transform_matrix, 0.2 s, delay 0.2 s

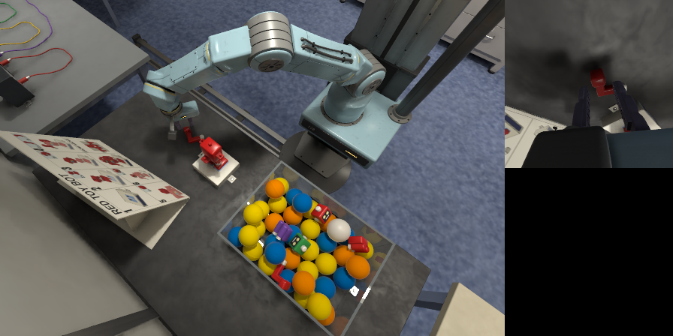R 535 -391 52, -2 -1 -100, -86 52 1, 32. Base. Camera 747 112 763, -32 -26 -91, -64 77 1
matrix: -0.518 -0.855 -0.022 0.535 -0.855 0.518 -0.012 -0.391 0.021 0.013 -1.000 0.052; gripper: 0.032
base: 0.000 0.000 0.000

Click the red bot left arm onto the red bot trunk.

matrix: -0.421 -0.861 0.286 0.527 -0.690 0.509 0.515 -0.411 -0.589 0.019 -0.808 0.057; gripper: 0.033
